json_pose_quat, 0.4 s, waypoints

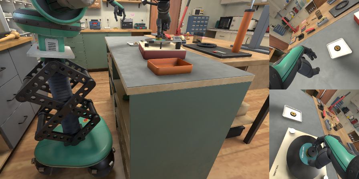R 579 -146 967, -1 0 -100, 72 69 -1, 52, tips 15 14 124, 24 81 125, 7 80 125, -10 41 64, -22 39 57. L 500 297 1049, -1 0 -100, -100 0 1, 35, tips 15 -22 124, 24 -72 125, 6 -72 125, -10 -40 66, -21 -39 60. Base. Camera 18 -861 1057, 42 78 -47, 88 -47 1
{"right": {"position": [0.579, -0.146, 0.967], "rotation": [0.007, -0.393, -0.919, 0.002], "gripper": 0.052, "thumb": [0.015, 0.014, 0.124], "index": [0.024, 0.081, 0.125], "middle": [0.007, 0.080, 0.125], "ring": [-0.010, 0.041, 0.064], "little": [-0.022, 0.039, 0.057]}, "left": {"position": [0.500, 0.297, 1.049], "rotation": [0.005, 0.707, -0.707, -0.003], "gripper": 0.035, "thumb": [0.015, -0.022, 0.124], "index": [0.024, -0.072, 0.125], "middle": [0.006, -0.072, 0.125], "ring": [-0.010, -0.040, 0.066], "little": [-0.021, -0.039, 0.060]}, "base": [0.000, 0.000, 0.000]}

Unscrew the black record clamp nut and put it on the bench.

{"right": {"position": [0.577, -0.145, 0.967], "rotation": [0.009, -0.707, -0.708, -0.001], "gripper": 0.051, "thumb": [0.014, 0.013, 0.124], "index": [0.023, 0.080, 0.125], "ring": [-0.010, 0.040, 0.065], "little": [-0.022, 0.039, 0.059]}, "left": {"index": [0.024, -0.071, 0.125], "ring": [-0.010, -0.040, 0.067]}}
